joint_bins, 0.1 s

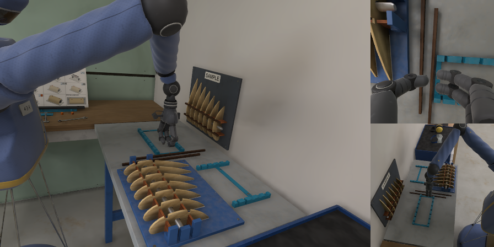R joints 121 16 -119 109 -67 22 79, 696 -12 58, 1 -8 -100, -17 98 -8, 14, tips 0 -19 159, 15 18 160, -15 18 160. Torso joints 576. Base. Camera 439 -945 497, 32 89 -32, 95 -30 11

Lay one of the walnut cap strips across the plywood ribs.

126 128 127 128 128 126 128 24 128 128 128 128 128 128 128 128 128 128 128 128 128
